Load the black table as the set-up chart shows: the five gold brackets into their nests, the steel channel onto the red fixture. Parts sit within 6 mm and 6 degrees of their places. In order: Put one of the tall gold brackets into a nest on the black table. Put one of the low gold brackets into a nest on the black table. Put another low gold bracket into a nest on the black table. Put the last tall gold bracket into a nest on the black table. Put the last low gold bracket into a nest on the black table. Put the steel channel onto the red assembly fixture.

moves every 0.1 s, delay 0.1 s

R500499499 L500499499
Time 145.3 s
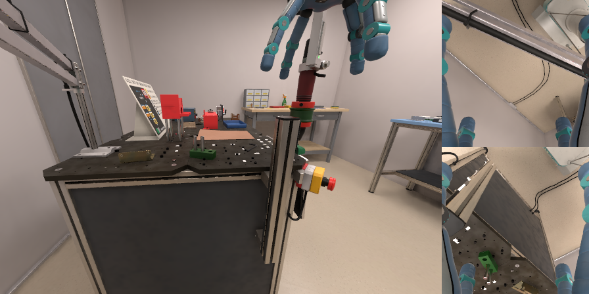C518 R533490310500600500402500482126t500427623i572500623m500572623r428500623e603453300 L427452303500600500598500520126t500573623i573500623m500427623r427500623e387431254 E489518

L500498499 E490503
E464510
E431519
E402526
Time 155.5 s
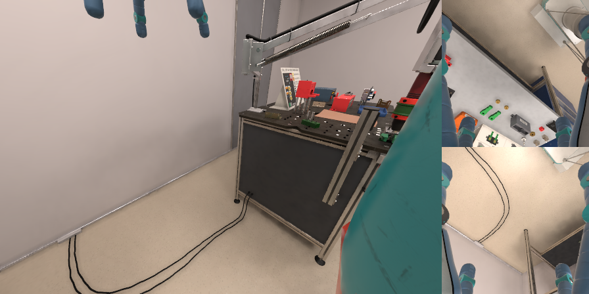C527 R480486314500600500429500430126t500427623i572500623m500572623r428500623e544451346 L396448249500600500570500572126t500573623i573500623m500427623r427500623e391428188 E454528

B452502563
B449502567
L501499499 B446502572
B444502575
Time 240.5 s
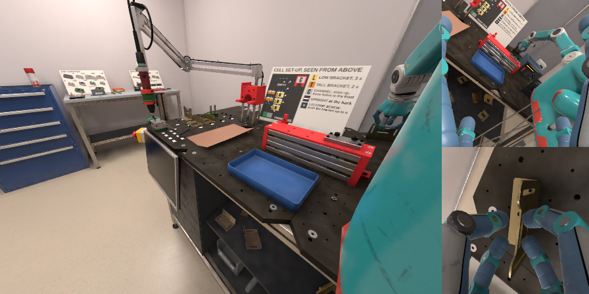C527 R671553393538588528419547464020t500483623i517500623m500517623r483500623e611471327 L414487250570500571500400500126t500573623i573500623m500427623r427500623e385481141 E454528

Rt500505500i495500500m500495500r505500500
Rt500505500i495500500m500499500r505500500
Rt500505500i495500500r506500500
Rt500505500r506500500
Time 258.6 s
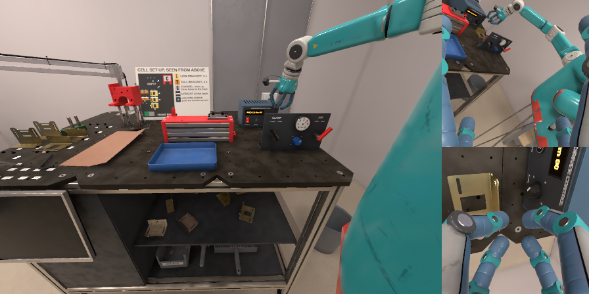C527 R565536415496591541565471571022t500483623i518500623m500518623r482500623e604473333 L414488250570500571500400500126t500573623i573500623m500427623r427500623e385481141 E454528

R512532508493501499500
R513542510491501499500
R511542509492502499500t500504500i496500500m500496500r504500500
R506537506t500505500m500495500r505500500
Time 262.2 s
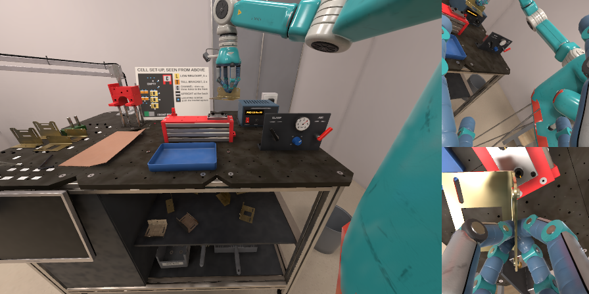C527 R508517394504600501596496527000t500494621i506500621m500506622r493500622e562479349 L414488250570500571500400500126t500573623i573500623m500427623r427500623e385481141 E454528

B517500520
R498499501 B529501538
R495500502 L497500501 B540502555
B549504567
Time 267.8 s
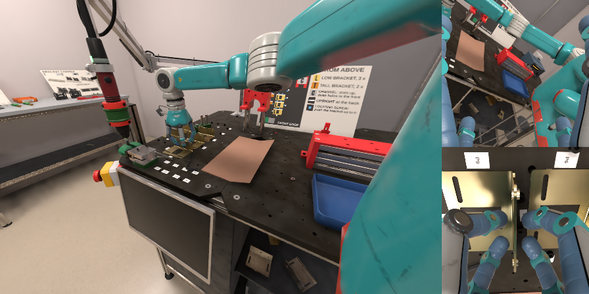C527 R466562375505600503596494527023t500481622i517500623m500518623r482500622e527499340 L414488250570500571500400500126t500573623i573500623m500427623r427500623e385481141 E454528

R501479498500504500500
R503473495500508501500m500498500e510496505
R505478490500513501500i499500500
R507487487500517501500
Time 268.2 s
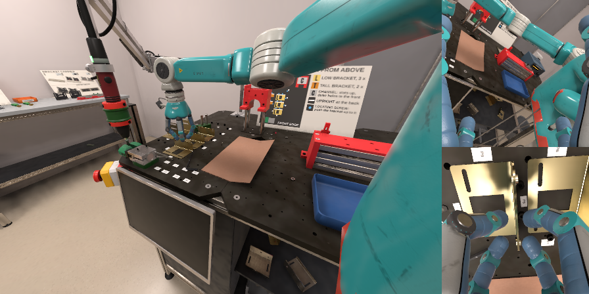C527 R467554374505600502598495518023t500482623i518500623m500518623r482500623e529497342 L414488250570500571500400500126t500573623i573500623m500427623r427500623e385481141 E454528

R507492484500519501500
R508496482500519501500
R507497481500519502500
R508497482500519501500
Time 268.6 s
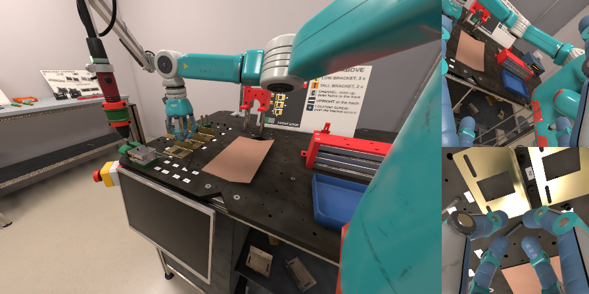C527 R469552367503600502600497491022t500482623i518500623m500518623r482500623e536499343 L414488250570500571500400500126t500573623i573500623m500427623r427500623e385481141 E454528

R508497482499519501500
R508497482499519501500
R508498482499519501500
R508497482500519501500
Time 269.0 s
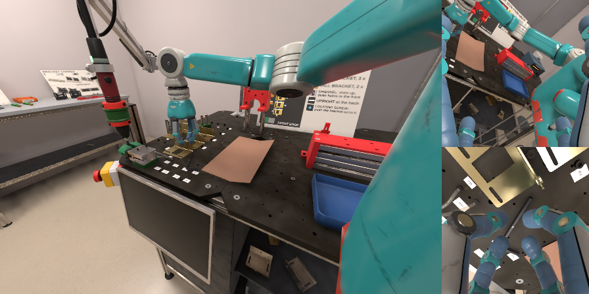C527 R472552359502600501593499463022t500482623i518500623m500518623r482500623e542502343 L414488250570500571500400500126t500573623i573500623m500427623r427500623e385481141 E454528

R507497482500519501500
R506497485499515501500
R504498492499508500500
hold
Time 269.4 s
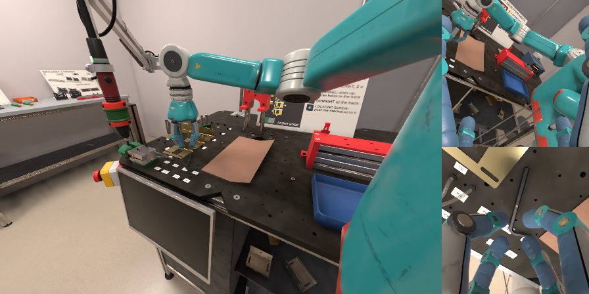C527 R474551353500600500582500443022t500482623i518500623m500518623r482500623e546505343 L414488250570500571500400500126t500573623i573500623m500427623r427500623e385481141 E454528

R500498500500500500500
hold
hold
R501509495500507500500e500511495
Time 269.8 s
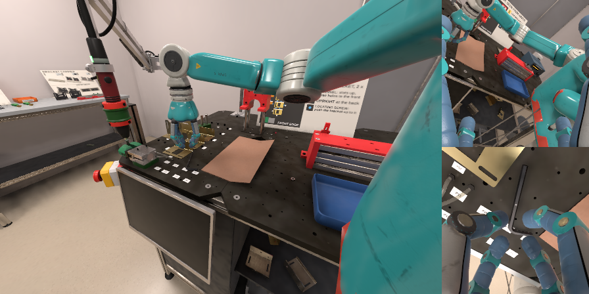C527 R475551353500600500581500441022t500482623i518500623m500518623r482500623e546506343 L414488250570500571500400500126t500573623i573500623m500427623r427500623e385481141 E454528

R501520490500514500500
R501526491501515500500
R500525495501512500500
R500522497500507500500
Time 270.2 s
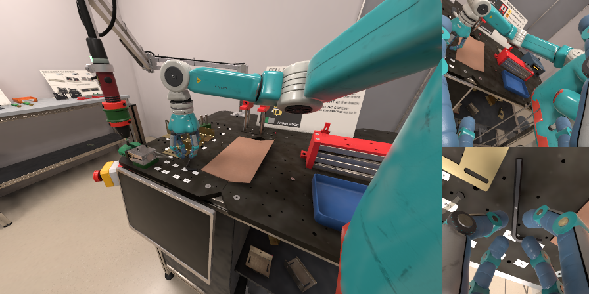C527 R475558350500600500571500430022t500482623i518500623m500518623r482500623e547511340 L414488250570500571500400500126t500573623i573500623m500427623r427500623e385481141 E454528

R500516499
R501508500
hold
hold
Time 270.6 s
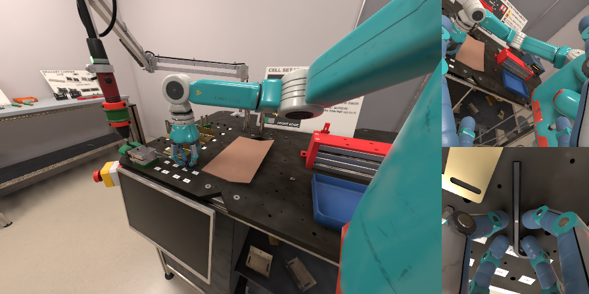C527 R474566350500600501567501425022t500483623i518500623m500518623r483500623e547514339 L414488250570500571500400500126t500573623i573500623m500427623r427500623e385481141 E454528

Rt500504500i496500500m500496500r504500500
Rt500505500i495500500r505500500
Rt500505500m500495500
Rt500505500i495500500m500495500r505500500
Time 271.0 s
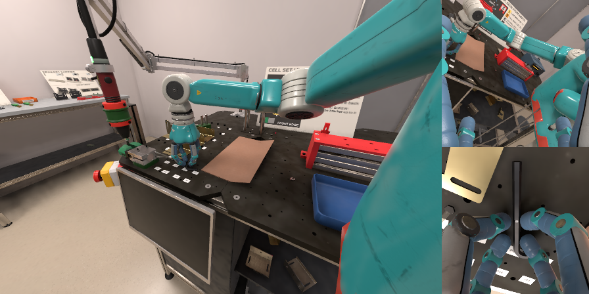C527 R474566350500600501567501425017t500485623i515500623m500516623r485500623e547514339 L414488250570500571500400500126t500573623i573500623m500427623r427500623e385481141 E454528

Rt500504500i495500500m500495500r505500500
Rt500502500i497500500m500497500r502500500
Rt500503498i495500497m500495497r505500497
R501499499t500505497i493500496m500493496r507500496
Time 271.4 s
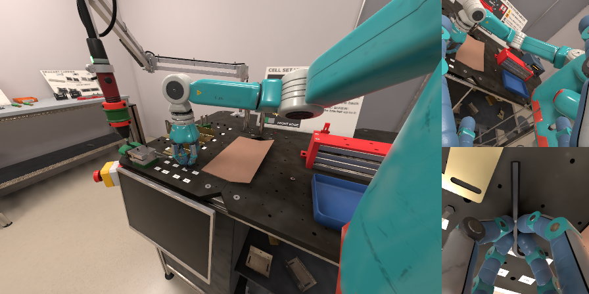C527 R474565350500600501567501425009t500489623i511500623m500511623r489500623e547514339 L414488250570500571500400500126t500573623i573500623m500427623r427500623e385481141 E454528

R501497499r507500496
R501493499r505500497
R501490500i494500497m500494497r506500497
Rt500505497i493500496m500493496r507500496
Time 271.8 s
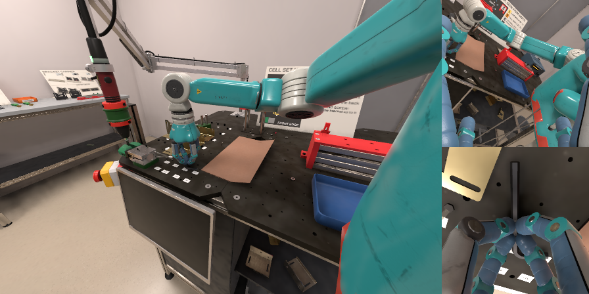C527 R475564350500600500567500426006t500491622i510500622m500510622r491500622e547514339 L414488250570500571500400500126t500573623i573500623m500427623r427500623e385481141 E454528

R500496500t500506496i491500495m500491495r509500495
Rt500507496i490500494m500490494r510500494
Rt500506497
R500498500500499500500
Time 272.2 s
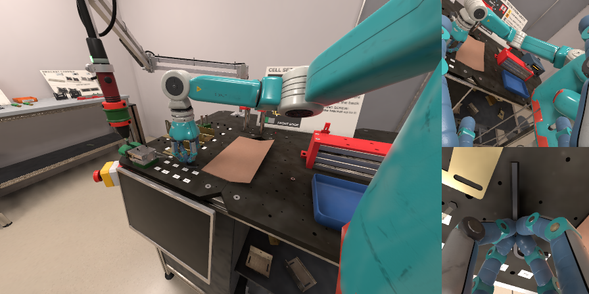C527 R475563350500600500567500426004t500492621i509500622m500510622r491500622e547513339 L414488250570500571500400500126t500573623i573500623m500427623r427500623e385481141 E454528

R497498503500494500500
R493498506500489500500
R490498508500487500500
R490498508500487500500
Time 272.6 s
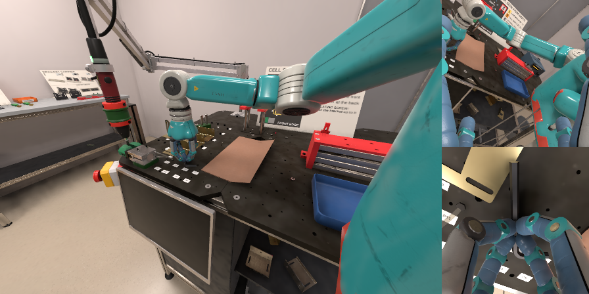C527 R472563352500600500574500433004t500492621i509500622m500510622r491500622e545512339 L414488250570500571500400500126t500573623i573500623m500427623r427500623e385481141 E454528

R491498507500487500500
R490497507500487500500
R490498508500487501500
R491499508500487501500
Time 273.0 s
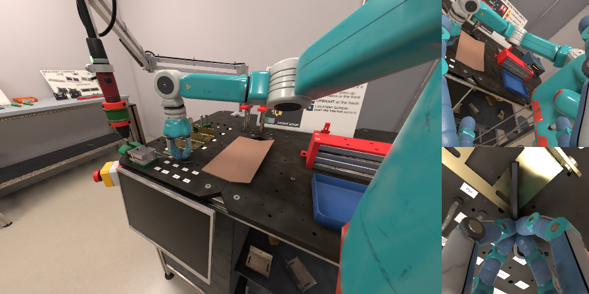C527 R469563355501600500585499447004t500492621i509500622m500510622r491500622e540510340 L414488250570500571500400500126t500573623i573500623m500427623r427500623e385481141 E454528

R495502505501491500500
R497504502501495500500
hold
R501500500t500503498i492500496m500492496r508500496
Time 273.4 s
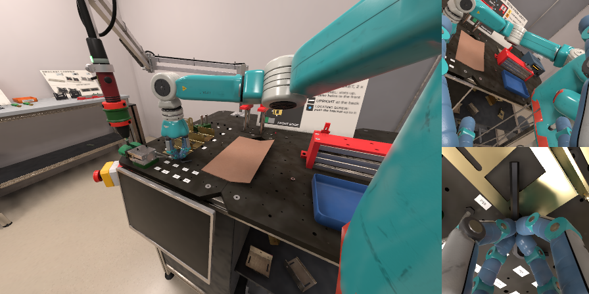C527 R466565357500600500591500459004t500492621i509500622m500510622r491500622e537508339 L414488250570500571500400500126t500573623i573500623m500427623r427500623e385481141 E454528

R501499500t500501500i497500499m500497499r503500499
Rt500499500i501500500m500501500r499500500
Rt500498500i503500500m500502500r498500500
Rt500497500i504500500m500504500r496500500
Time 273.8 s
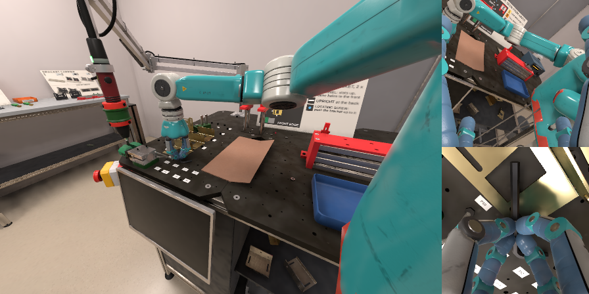C527 R466565357500600501591500459005t500491622i510500622m500510622r490500622e536509339 L414488250570500571500400500126t500573623i573500623m500427623r427500623e385481141 E454528

Rt500496500i504500500m500504500r496500500
Rt500496500i504500500m500504500r496500500
Rm500502500
Rr499500500
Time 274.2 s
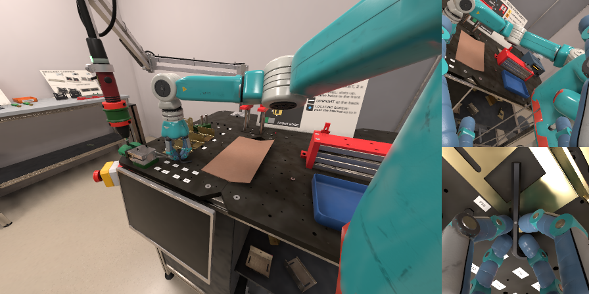C527 R466565357500600501591500459014t500487622i514500622m500514622r486500622e537509339 L414488250570500571500400500126t500573623i573500623m500427623r427500623e385481141 E454528

Ri501500500
hold
hold
R501481499t500496501i504500501m500504501r496500501
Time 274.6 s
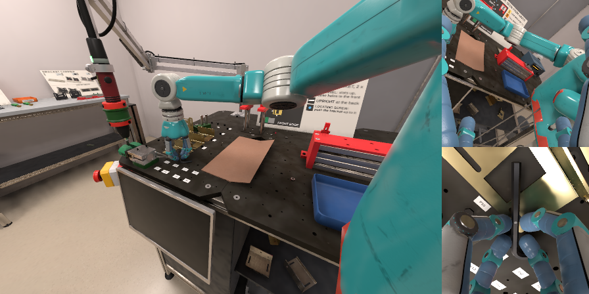C527 R466565357500600501591500459015t500486621i515500622m500515622r486500622e537509339 L414488250570500571500400500126t500573623i573500623m500427623r427500623e385481141 E454528

R504464500t500495501
R516458502500503500500t500495501i504500501m500504501r496500501
R531464505499506500500t500497501r497500501
R544476507499507500500
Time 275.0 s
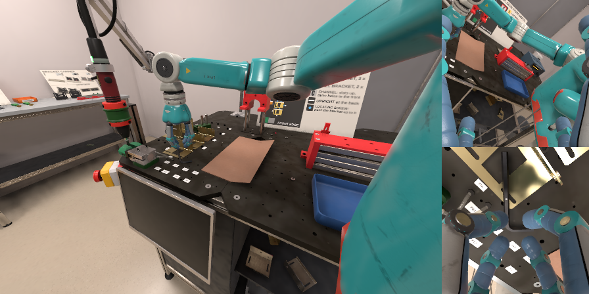C527 R469554358500600501591500458023t500482622i518500622m500518623r482500623e540504342 L414488250570500571500400500126t500573623i573500623m500427623r427500623e385481141 E454528

R550486508500507500500m500501500e546498505
R552491508500507499500
R553491508500507499500
R553490508500507500500
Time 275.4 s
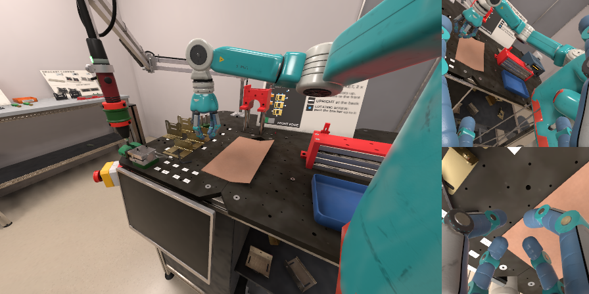C527 R491547362500600500585500447025t500480623i519500623m500519623r481500623e559502345 L414488250570500571500400500126t500573623i573500623m500427623r427500623e385481141 E454528

R553491508499507500500
R552491509499507500500
R551491509500507500500
R552491508500507499500
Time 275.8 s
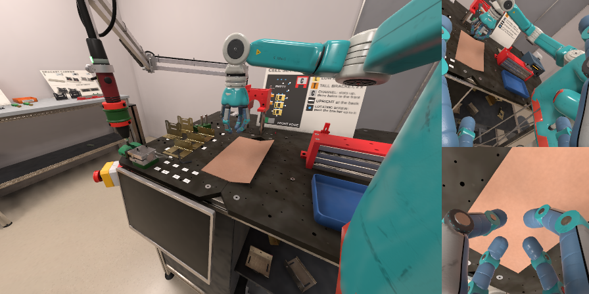C527 R514544365500600500579500438026t500480623i519500623m500519623r481500623e580496342 L414488250570500571500400500126t500573623i573500623m500427623r427500623e385481141 E454528

R552491508500507499500
R552491509500507500500e539474483
R552491509499507500500
R552491508499507500500
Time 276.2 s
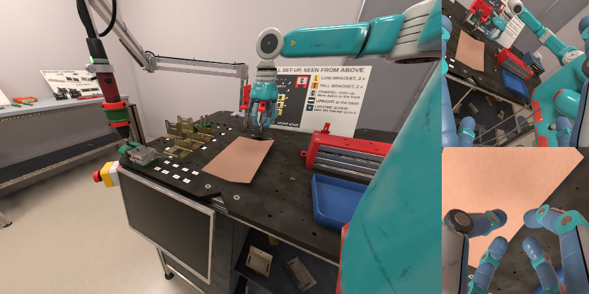C527 R537540369500600500572500430026t500480623i519500623m500519623r481500623e599485336 L414488250571500571500400500126t500573623i573500623m500427623r427500623e385481141 E454528

R550491508500507500500
R542492507500506500500e516456483
R533494506500504500500
R527495505500503500500e508482489
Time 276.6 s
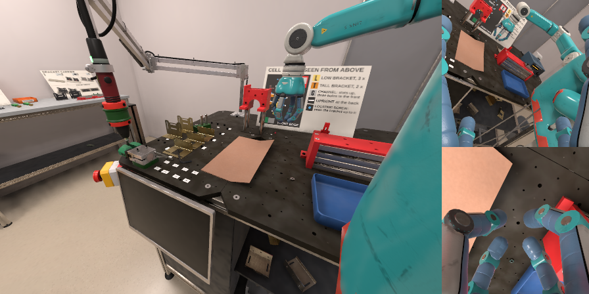C527 R556537373500600500565500424026t500480623i519500623m500519623r481500623e610468328 L414488250571500571500400500126t500573623i573500623m500427623r427500623e385481141 E454528

R531495506500504500500e516509487
R542493508499506500500e523523482
R551491509500507499500
R553490509500507499500
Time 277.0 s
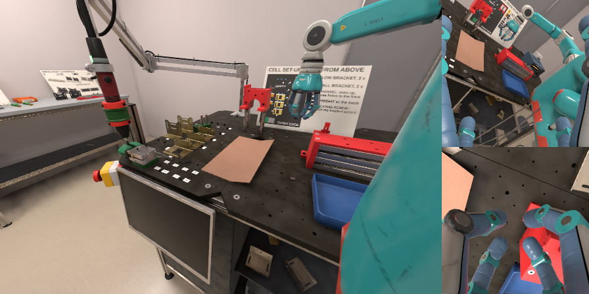C527 R569535375499600500560500420026t500480623i519500623m500519623r481500623e616468321 L414488250571500571500400500126t500573623i573500623m500427623r427500623e385481141 E454528

R552490510500507500500
R551491511500507500500
R551492511500507499500
R550492510500507499500
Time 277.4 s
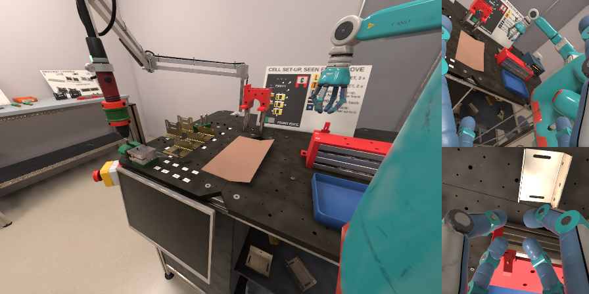C527 R592532379499600500551500414026t500480623i519500623m500519623r481500623e623474314 L414487250570500571500400500126t500573623i573500623m500427623r427500623e385481141 E454528

R542498508500506500500
R527511505500504500500
R513517502501502499500
R505510501501501499500
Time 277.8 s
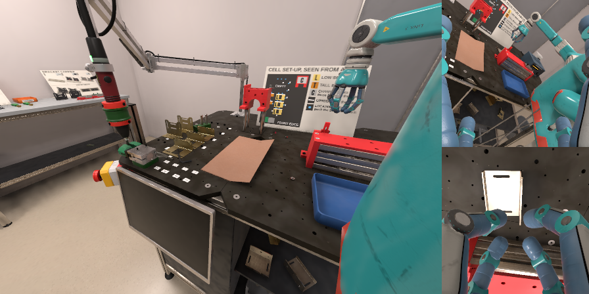C527 R610534382499600499543499410026t500480623i519500623m500519623r481500623e625476312 L414487250570500571500400500126t500573623i573500623m500427623r427500623e385481141 E454528

hold
hold
hold
hold
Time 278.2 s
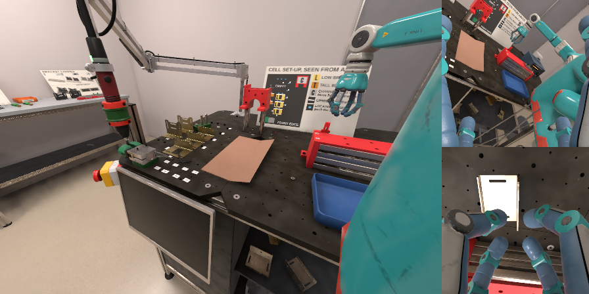C527 R611536382500600500543500410026t500480623i519500623m500519623r481500623e625477311 L414487250570500571500400500126t500573623i573500623m500427623r427500623e385481141 E454528

R500515496
R500533493500501500500
R501543493
R501543496t500504500i497500500m500497500r505500500
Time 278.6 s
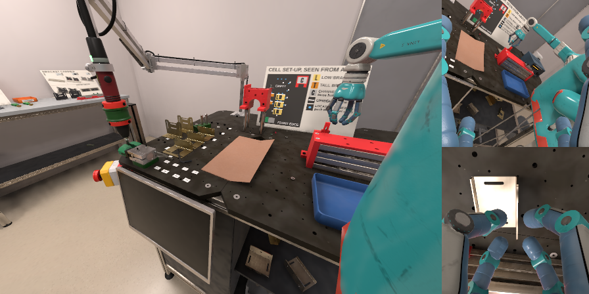C527 R611545380500600500542500409026t500480623i519500623m500519623r481500623e625480311 L414487250570500571500400500126t500573623i573500623m500427623r427500623e385481141 E454528

R501537497t500505500i496500500m500496500
R501528499t500505500m500496500r506500500
R501515499t500505500i496500500m500496500r506500499
Rt500505500i496500500m500495500r506500500
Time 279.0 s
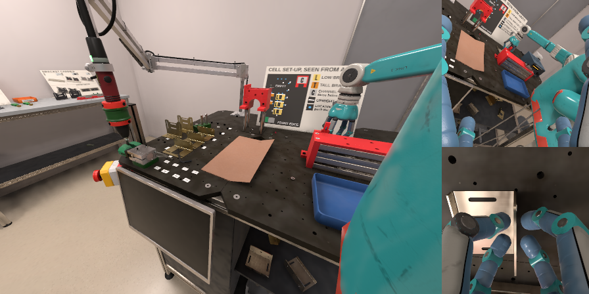C527 R611560379500600499542499409017t500485623i516500623m500516623r486500623e624487311 L414487250570500571500400500126t500573623i573500623m500427623r427500623e385481141 E454528

R500498500t500505500i496500500r506500500
R500498500t500505500i496500500m500495500r505500500
Rt500505500i496500500m500495500r506500499
Rt500505500i496500500m500495500r506500499
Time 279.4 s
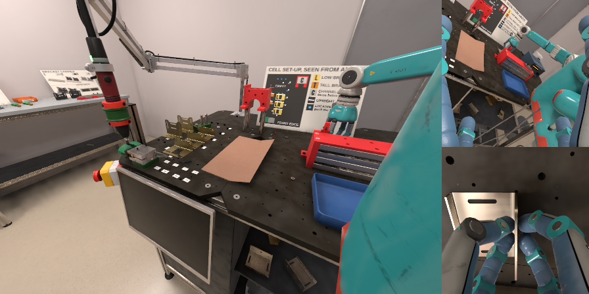C527 R611561379500600500542500409007t500491623i512500623m500511623r491500624e624488311 L414487250570500571500400500126t500573623i573500623m500427623r427500623e385481141 E454528

Rt500500499i495500500m500499499r501500499
Rt500507496i491500496m500490495r511500494
R500496500t500520486i474500481m500473480r528500478
R500481500t500530475i464500463m500462463r539500460
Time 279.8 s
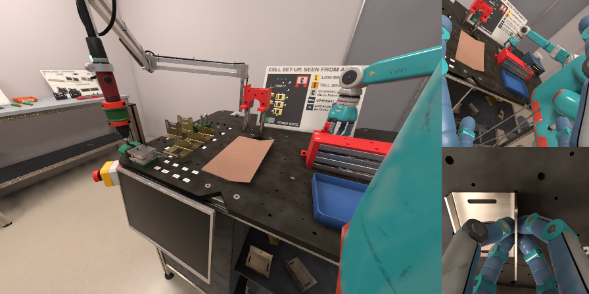C527 R611561379500600500542500409003t500492623i509500623m500509623r492500623e624488311 L414487250570500571500400500126t500573623i573500623m500427623r427500623e385481141 E454528

R500463500t500529475i464500463m500463463r539500459
R499452499t500524482i470500474m500469473r533500470
R499449499i470500473m500469472r533500469
R499454499t500526478i467500468m500466467r536500464
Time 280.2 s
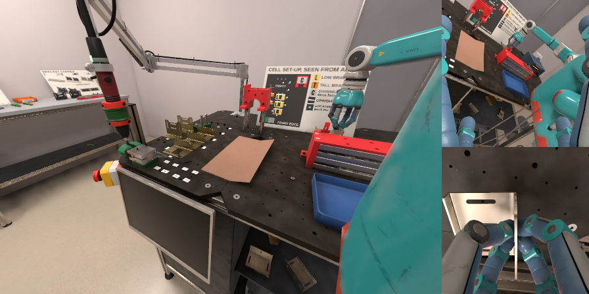C527 R611548379500600500542500409000t500494622i507500622m500507622r494500623e626481310 L414487250570500571500400500126t500573623i573500623m500427623r427500623e385481141 E454528

R500463499t500528475i465500463m500463462r538500458
R500479499t500529473i464500460m500462459r539500455
R500492500i464500461r539500456
Rt500529474
